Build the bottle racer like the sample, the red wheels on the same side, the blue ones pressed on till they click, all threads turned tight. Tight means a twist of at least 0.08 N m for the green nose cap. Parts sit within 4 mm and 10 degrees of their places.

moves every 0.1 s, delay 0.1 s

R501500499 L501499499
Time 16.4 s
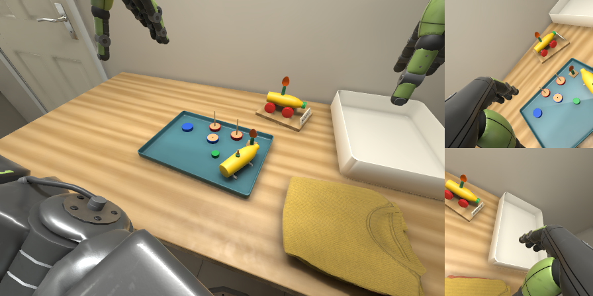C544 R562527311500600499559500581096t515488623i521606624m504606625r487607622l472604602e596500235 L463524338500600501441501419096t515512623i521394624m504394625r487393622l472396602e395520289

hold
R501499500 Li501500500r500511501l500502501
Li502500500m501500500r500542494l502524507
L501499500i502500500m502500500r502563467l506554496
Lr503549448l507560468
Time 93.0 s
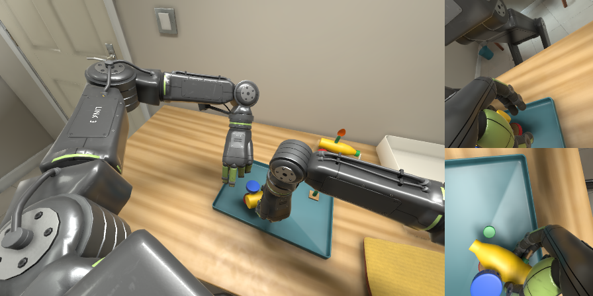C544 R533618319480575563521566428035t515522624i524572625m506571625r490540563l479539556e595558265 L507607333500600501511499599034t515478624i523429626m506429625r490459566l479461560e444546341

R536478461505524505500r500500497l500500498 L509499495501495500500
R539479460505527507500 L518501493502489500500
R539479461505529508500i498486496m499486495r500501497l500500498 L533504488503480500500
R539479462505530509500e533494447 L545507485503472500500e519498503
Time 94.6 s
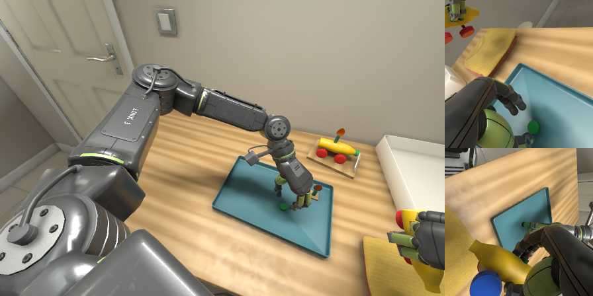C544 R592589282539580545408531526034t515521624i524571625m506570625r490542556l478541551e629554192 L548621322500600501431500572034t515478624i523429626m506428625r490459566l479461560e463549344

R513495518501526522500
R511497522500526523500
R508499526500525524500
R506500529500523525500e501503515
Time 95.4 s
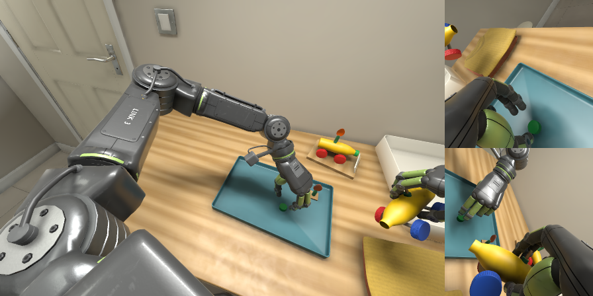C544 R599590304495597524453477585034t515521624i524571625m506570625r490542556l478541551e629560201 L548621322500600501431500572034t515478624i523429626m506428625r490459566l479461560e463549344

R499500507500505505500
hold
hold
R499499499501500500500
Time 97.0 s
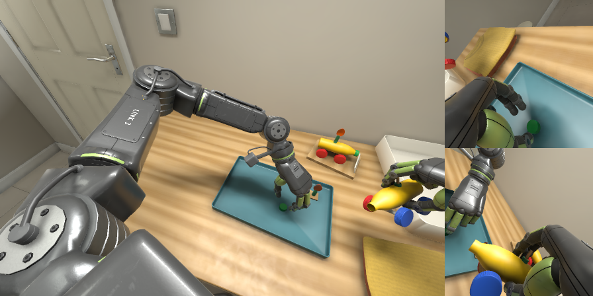C544 R598590307490596525461473588034t515521624i524571625m506570625r490542556l478541551e629560202 L548623322500600501431500572034t515478624i523429626m506428625r490459566l479461560e463549344

L499520501
L499515501
L499509500
hold
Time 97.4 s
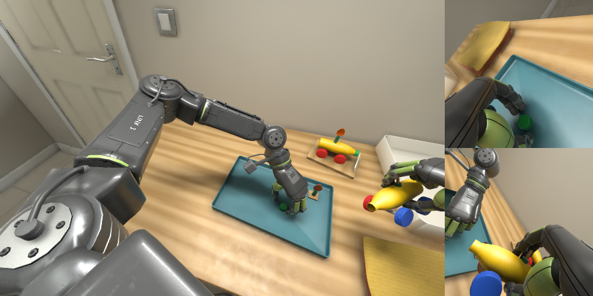C544 R598590307490596525461473588034t515521624i524571625m506570625r490542556l478541551e629560201 L548630323500600500431500572034t515478624i523429626m506428625r490459566l479461560e464554344

L499500499
hold
hold
R500498497498502505500 L499500500t500495500i500506500m500505500
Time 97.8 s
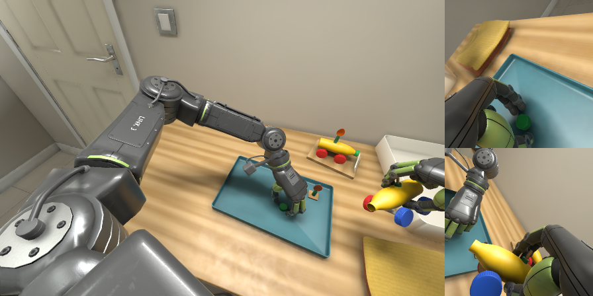C544 R598590307490596525461473588034t515521624i524571625m506570625r490542556l478541551e629560202 L548631323500600500431500572034t515478624i523429626m506428625r490459566l479461560e464555344

R500499494496505511500 L499501500501500500500
R501500490493508519500 L499501500t500495500i500506500m500505500
R502501487490510526500 Lt500496500i500506500m500505500
R503502485488512529500 Lt500496500i500506500m500505500
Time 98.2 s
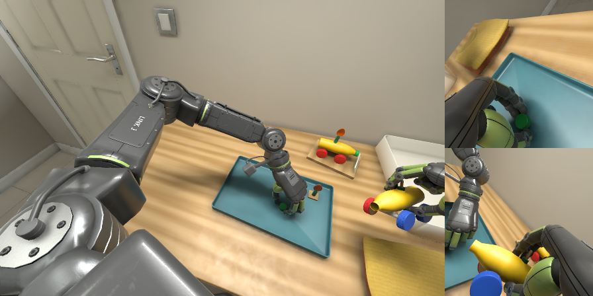C544 R598590303466593517478475594034t515521624i524571625m506570625r490542556l478541551e629562198 L548632323500600501431500572021t515472624i524436626m506435625r490459566l479461560e464555344

R503504484486512530500 L499498500t500496500i500506500m500505500
R502506484485512530500 L499494500t500501500m500502500
R501507486485511527500e499503491 L498488500t501490497i499505498m500504498r500500499l500500499
R501506489488508520500 L494478500500497501500t502478493i498509496m500508496r500500497l500500497e494486500
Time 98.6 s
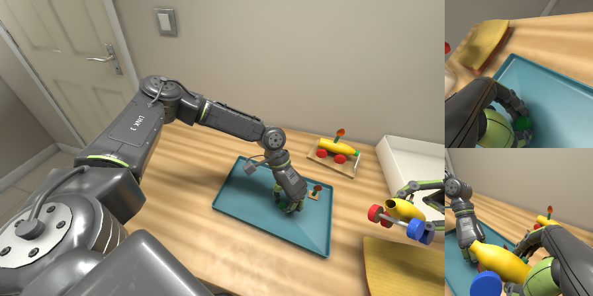C544 R598592297435576508501491600034t515521624i524571625m506570625r490542556l478541551e628565194 L548630323500600501431500572018t515472625i524441626m506438626r490459566l479461560e464555344

R500503493493504513500 L488469500499492502500t503471488i498513494m500512494l501500497e486476499
R499502496496502507500 L477463502499485504500t503473490r500500497e472471498
L468461503499478505500i497514495m499513494r500500497l501499497e460468494
L465459504498472505500m499514494
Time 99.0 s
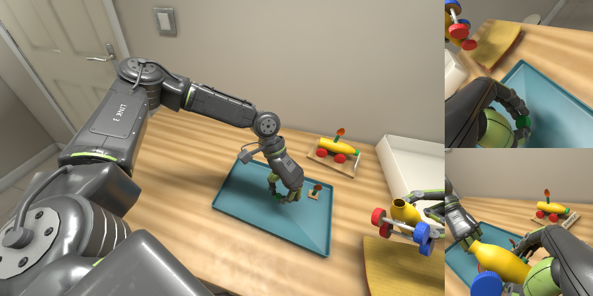C544 R598594294423564505508502600034t515521624i524571625m506570625r490542556l478541551e628566192 L540617323496600499420497560014t515468624i524442625m507438625r490459562l479461556e456546343

L465462502497468506500t503474490i497513495r500500497l500500498
L471460500497467505500r500500497l500500498
L477463498496467504500e463486485
L485466496495466502500r500499498l500499498e470496488
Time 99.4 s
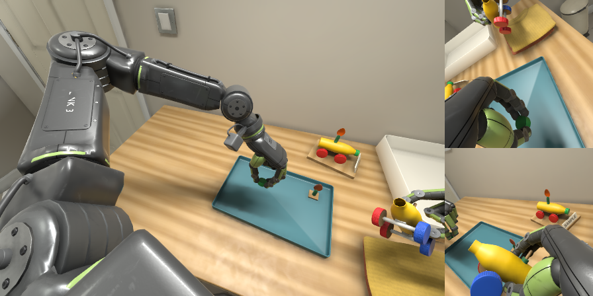C544 R598593294423564505508502600034t515521624i524571625m506570625r490542556l478541551e628565192 L527599323492599491402493518014t515468624i524442625m507438625r490460559l479460553e437533337

R499499500 L493468494495465500500e479497490
L501471492495466498500
L507473489494466497500r499499499l500499499
L515475486494466495500
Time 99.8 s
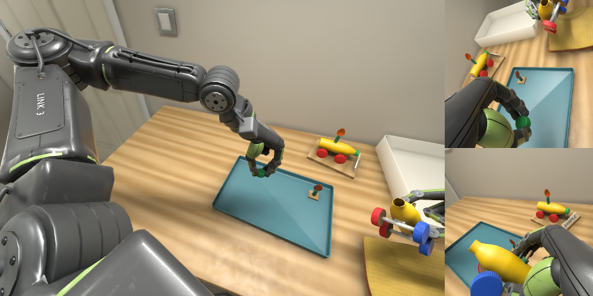C544 R598593295423564505508502600034t515521624i524571625m506570625r490542556l478541551e628565192 L525587320500598481406494468014t515468624i524442625m507438625r491459557l479459552e427530332

L522478484494467493500
L530482481493468491500r500499499e534478504
L537484479493468490500e548477505
L543487477493469488500e562474501
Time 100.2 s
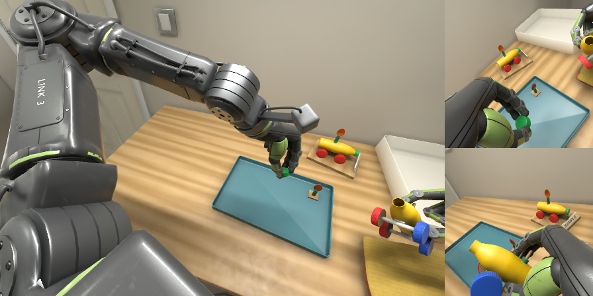C544 R598593295423564505508502600034t515521624i524571625m506570625r490542556l478541551e628565192 L540577312525594477435499424014t515468624i524442625m507438625r490457556l478459551e441518333

L548489476493470487500e571474496
L550492476494473487500e576480490
L550495476495476487500e576487485
L548497477495479487500e571494480
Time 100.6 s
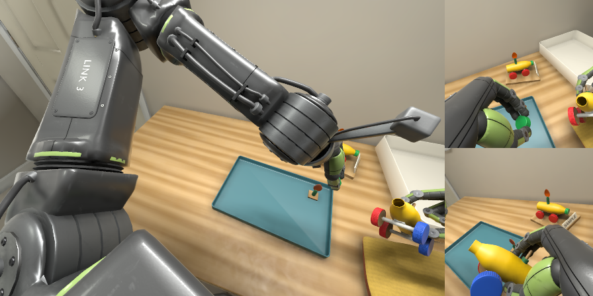C544 R598594295423564505508502600034t515521624i524571625m506570625r490542556l478541551e628565192 L559574304547587483466500406014t515468624i524442625m507438625r490457556l478459551e465511331

L545497479496482487500e563505482
L533498484497487490500e547516490
L520499490498492494500e531518497
L508499496499496497500e515512500
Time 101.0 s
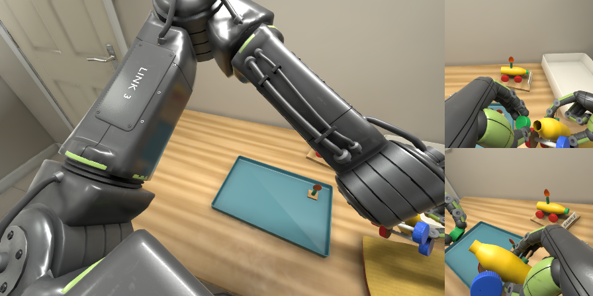C544 R598594295423564505508502600034t515521624i524571625m506570625r490542556l478541551e627565193 L577573297563578492489499401014t515469624i524442625m507438625r490457556l478459551e491512325

L501499499
hold
hold
hold
hold
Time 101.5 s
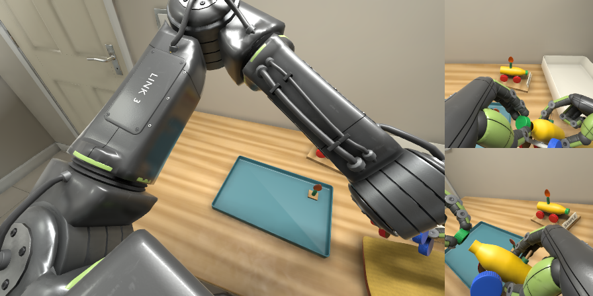C544 R598593295423564505508502600034t515521624i524571625m506570625r490542556l478541551e628565193 L579573296564577493492498400014t515469624i524442625m507438625r490457556l478459551e495515325

hold
L497499501
hold
hold
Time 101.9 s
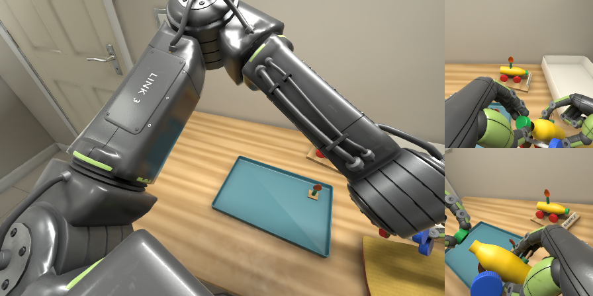C544 R598593295423564505508502600034t515521624i524571625m506570625r490542556l478541551e628565193 L579573297564577493491498400014t515469624i524442625m507438625r490457556l478459551e495515325

hold
L501501499
L503503498500499500500e509509500
L503504497501499500500e511513502
L503503497e509511501
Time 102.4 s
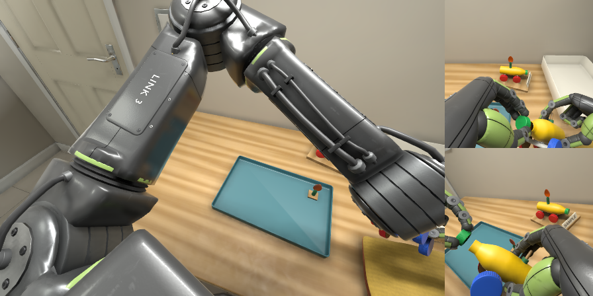C544 R598593295423564505508502600034t515521624i524571625m506570625r490542556l478541551e628565193 L580574296564577494492498400014t515469624i524442625m507438625r490457556l478459551e497518325

L501501499e505506500
L499500499e502503500
hold
hold
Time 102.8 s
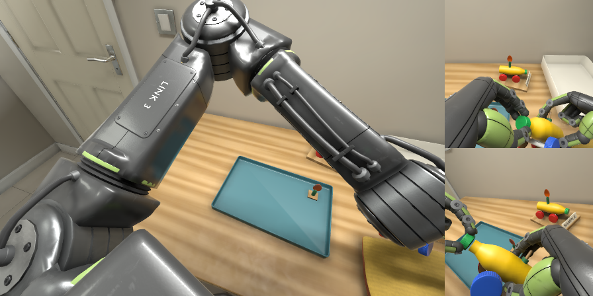C544 R598594295423564505508502600034t515521624i524571625m506570625r490542556l478541551e628565193 L581575296564577494492499400014t515469624i524442625m507438625r490457556l478459551e498520326

L499499500e502504501
L500500500e504508501
L501502500500499501500e505511503
L501503499e506511502
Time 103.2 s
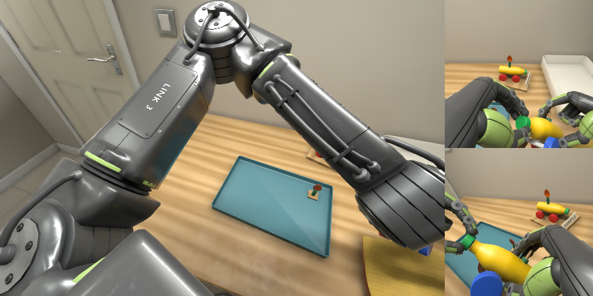C544 R598594295423564505508502600034t515521624i524571625m506570625r490542556l478541551e628565193 L581575296564577495493499400014t515469624i524442625m507438625r490457556l478459551e499521326

L501502499e504507501
L500501499
hold
hold
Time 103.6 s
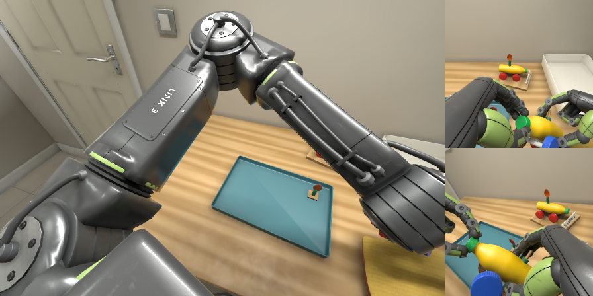C544 R598594295423564505508502600034t515521624i524571625m506570625r490542556l478541551e628565193 L582576296563577495493499400014t515469624i524442625m507438625r490457556l478459551e500524327

L499500499515517498500t503477491i498510496m499512494e495519512
L499500498530534496500t502480493i498509497m499511495e484523520
L498501499535540495500t501482494i498508497m499509496
Rt504528492i498485496m499487496r500501500l500501500 L497501499535540494500t500483495e468497515
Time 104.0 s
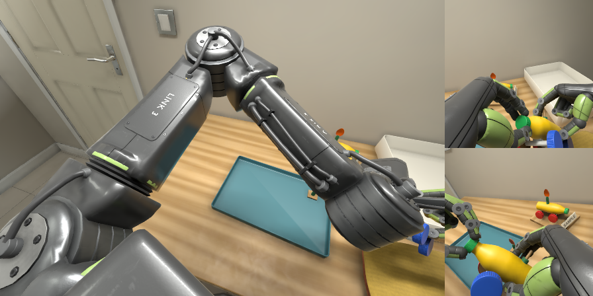C544 R598594295423564505508502600034t515521624i524571625m506570625r490542556l478541551e627565192 L582576295564576497457533416014t516469624i524441625m506438625r490457556l478459551e494529332

L496501498535540495500t500484495i499508497m500508497
L497501498535540495500t500485495e464499513
L498501499535541495500i499507498
L497501500535541495500t499486496m500507497e465505511
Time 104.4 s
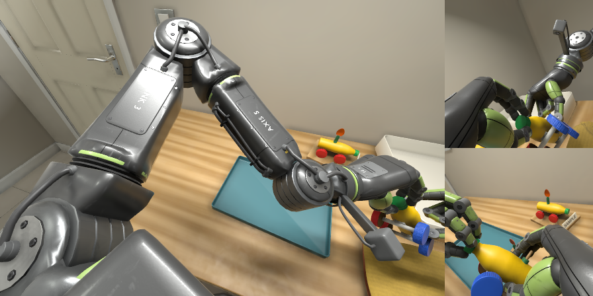C544 R598594295423564505508502600035t514521624i523571625m506570625r490543556l478542551e628565192 L582577295568573497428566481014t516469624i524441625m506438625r490457556l478459551e479528338

L497501500535540495500
L497501499534540495500
L498502500532538496500t500486496i499506498
L498502501530535496500
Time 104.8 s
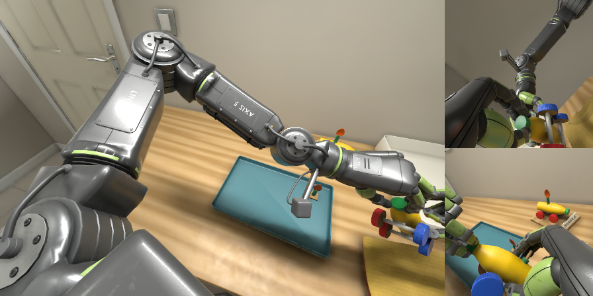C544 R598594295423564505508502600035t514521624i523571625m506571625r490543556l478542551e628566192 L581577294570571495443560556015t515469624i524441625m506438625r490457556l478459551e469538342

L498502502530534496500
L498501503532536496500
L499500501533539495500
L500499500534540495500
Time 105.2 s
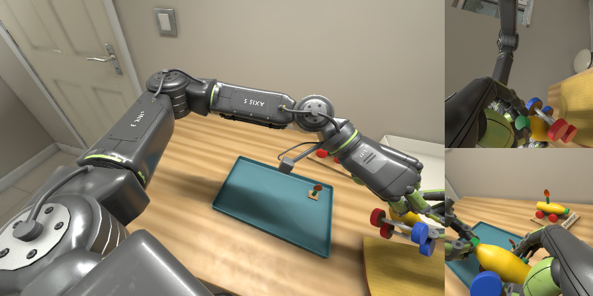C544 R598594294423564505508502600035t515521624i523571625m506570625r490543556l478542551e628565192 L581578296570571493481529594015t515469624i524441625m506438625r490457556l478459551e472551343

L501498499534540496500
L501497499535540496500
L501498499535540495500
L501498499535540495500
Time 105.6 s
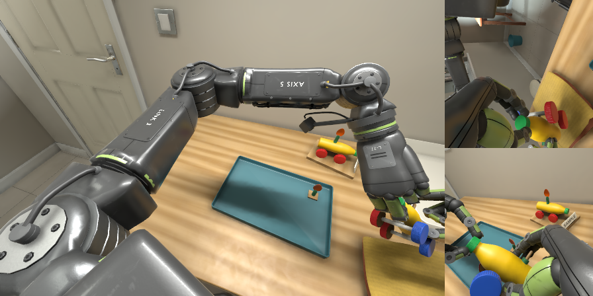C544 R598594294423564505508502600035t515521624i523571625m506570625r490543556l478542551e628565192 L581578297569572488545471585015t515469624i524441625m506438625r490457556l478459551e490544338

L501497499536540496500
L501497499536540496500
L501497498536540495500
L501498497536540495500
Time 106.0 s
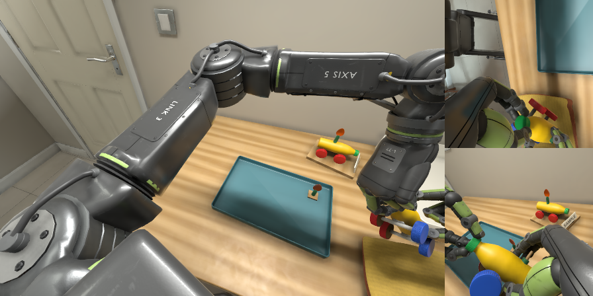C544 R598594295423564505508502600034t516521624i523571625m506570625r490543556l478542551e627565192 L582577297565575487575438521015t515469624i524441625m506438625r490457556l478459551e501533330

L501498497536540495500
L500498497536540495500
L500498497528531497500
L500499498513515499500
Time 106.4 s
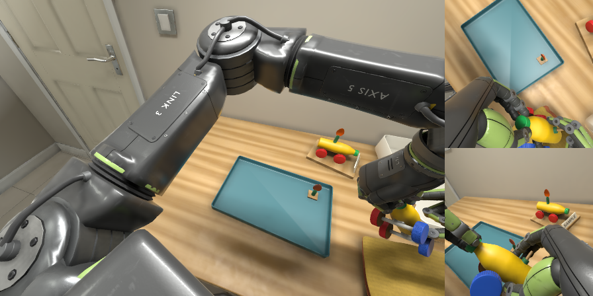C544 R597594295423564505508502600034t515521624i523571625m506570625r490543556l478542551e627565193 L582577297563577490565440454015t515469624i524441625m506438625r490457556l478459551e504525325

hold
hold
hold
Rt503529491
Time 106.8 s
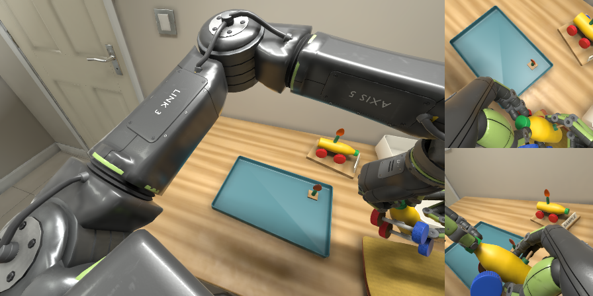C544 R598594295423564505508502600034t515521624i523571625m506570625r490543556l478542551e628565192 L582577297563577490561443446015t515469624i524441625m506438625r490457556l478459551e504523324

Lt500488496m500506498
L498499499497497500500t500494498i499502499m500503499
L498499500493492500500t500501500i500499500m500499500
L498500501484481502500t500502500i500497500m500498500
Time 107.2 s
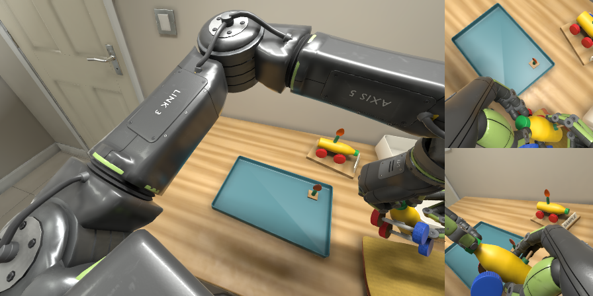C544 R597594295423564505508502600034t514521624i523571625m506570625r490543556l478542551e628565193 L582577297563577489563441450016t515470624i524441625m506438625r490457556l478459551e504524324

L498501500473469504500t500504500i500496500m500496500
L497502500466462504500t500512500i500484500m500487500r500502502l500501502
L497501500464460504500t500513500i500484500m500487500r500502506l500502505e489522516
L497500500464460505500t500508500r500500505l500501504
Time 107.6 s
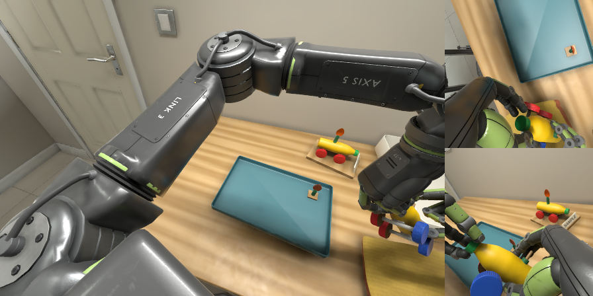C544 R597594295423564505508502600034t515521624i523571625m506570625r490543556l478542551e627565193 L582578296565575488575438521040t515481624i524427626m506425625r490459559l478460553e501533329

L497500499465460505500r500500503
L497501498465461504500r500500502l500500502
L497500498465461504500r500500502
L497500498464460504500r500500502
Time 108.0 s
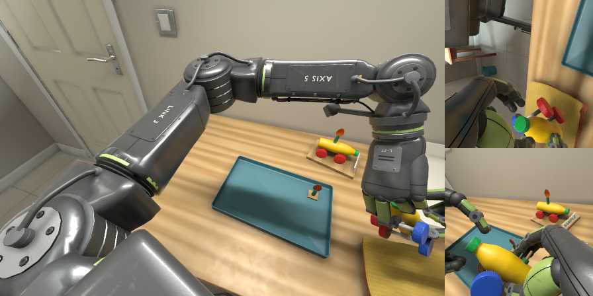C544 R597594295423564505508502600034t515521624i523571625m506570625r490543556l478542551e628565192 L582578296568573488551465579046t515484624i524422625m506422625r490459562l478460556e494541335

L497500498464460504500r500500502l501500502
L498499498465461504500r500500502
L498499497465461504500
L498499497466462504500r500501501l500500501
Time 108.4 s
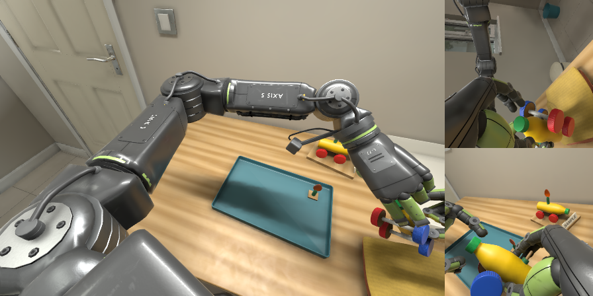C544 R598593294423564505508502600034t515521624i523571625m506570625r490543556l478542551e628565192 L582578295570571491495518598046t515484624i524422625m506422625r490459565l479460558e480552342

L499499498469465504500r500501501
Rt502529492m500488496 L500498497471467503500l500501501
L500496497471468503500e498443493
L499496499471468503500e508444488
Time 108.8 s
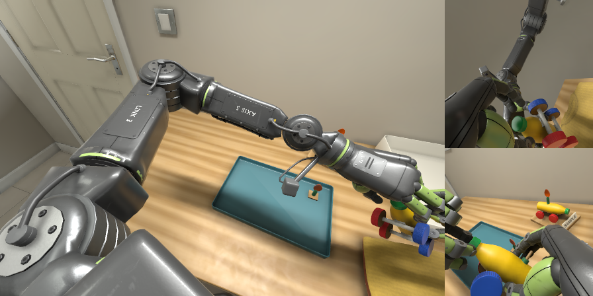C544 R598593294423564505508502600035t514521624i523571625m506570625r490543556l478542551e628565192 L582578294570571493445560558046t515484624i524422625m506422625r490460566l478461560e470539342

L500498502470464504500
L501497501467461504500
L501498502465459505500e530485487
L501499501465459505500
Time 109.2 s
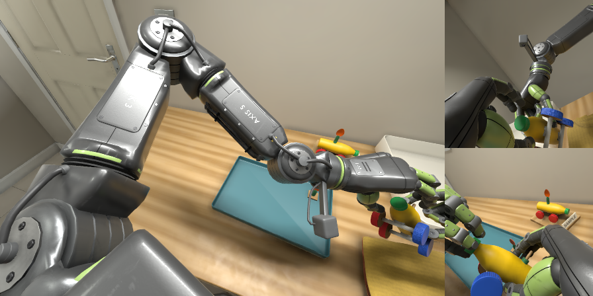C544 R598594295423564505508502600035t514521624i523571625m506570625r490543556l478542551e628566192 L582577295569573496427568497046t515484624i524422625m506422625r490460566l478461560e475527338

L500499500466460505500e536497487
L500498500465460505500
L501497499465460504500
L501498499466461504500e533523492
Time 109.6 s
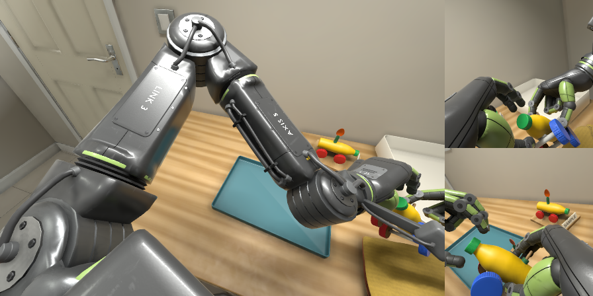C544 R598594295423564505508502600035t514521624i523571625m506570625r490543556l478542551e628565193 L582578296565576497448542426046t515484624i524422625m506422625r490460566l478461560e490526333

L500498499476473503500
L499498499490489501500
hold
hold
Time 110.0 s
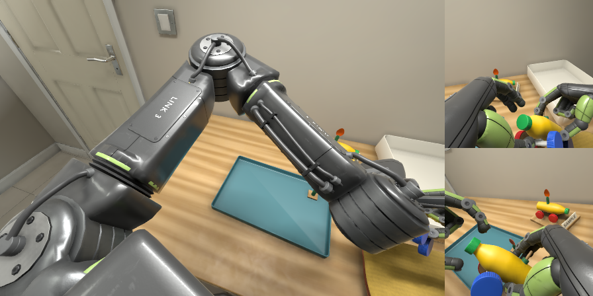C544 R597594295423564505508502600035t514521624i523571625m506570625r490543556l478542551e628565193 L582577296564577496474517405046t515484624i524422625m506422625r490460566l478461560e498532331

hold
L500499499
L500499499t500495500i500505500m500504500
L501500499
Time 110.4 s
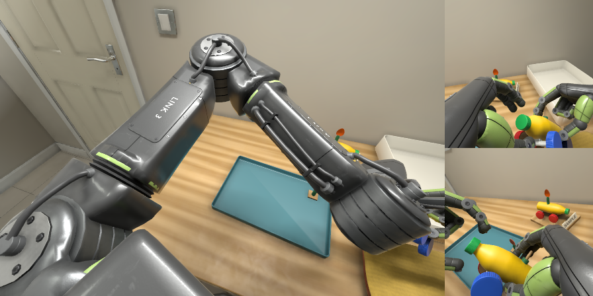C544 R598593295423564505508502600035t514521624i523571625m506570625r490543556l478542551e628565193 L583577296564577496474517405046t515483624i524423625m506422625r490460566l478461560e499532331

L502500499i500505500m500504500
Lt500496500i500505500m500504500
Li500505500m500504500
Lt500497500i500505500m500504500
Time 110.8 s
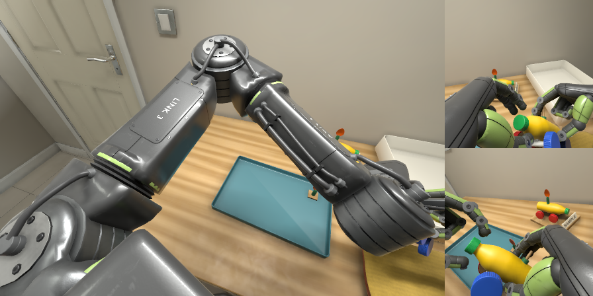C544 R598594295423564505508502600035t514521624i523571625m506570625r490543556l478542551e628565193 L584578295564577496474517405034t515478624i524430625m506428625r490460566l478461560e499532331

Lt500497500i500505500m500504500
Lt500496500i500505500m501504500
Lt500496500i499506500m501504500
Lt500496500i499506500m500504500
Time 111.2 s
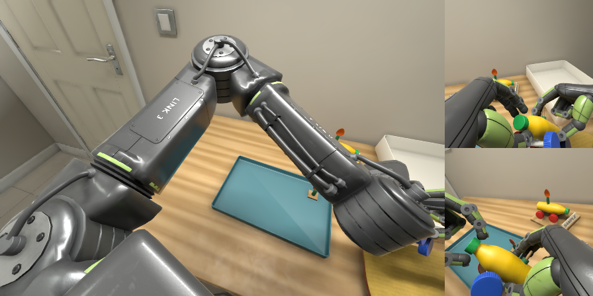C544 R598593295423564505508502600035t514521624i523571625m506570625r490543556l478542551e628565192 L584578295564577496474517405024t515474624i524436626m506433625r490460566l478461560e499532331

Lt500496500i500506500m500504500
Lt500496500i500506500m500504500
L498499499505506499500t500501500i500501499m500504500
Rt504529491 L498499499517520498500t500496499i499503499m500501500
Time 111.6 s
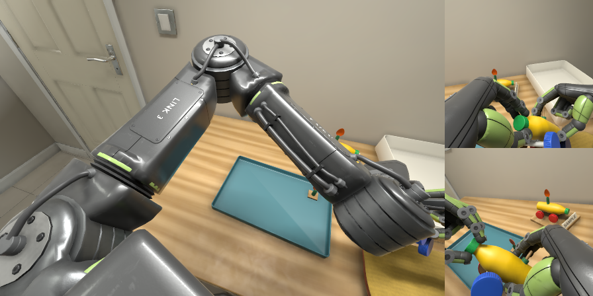C544 R598594295423564505508502600035t514521624i523571625m506570625r490543556l478542551e628565193 L583578295564577496471520406017t515472625i524442626m507438625r490460566l478461560e499532331

L498499500527532497500t501486496i499507497m499504498r500500498l501499498e475492510
L497499500532536496500t501477492i498511496m499507496r500500497
L497500499532537495500t501475491i498512495m499510495r500500497l501500497e468495512
L498500499532538496500t501477492m500511495r500500497l500500497
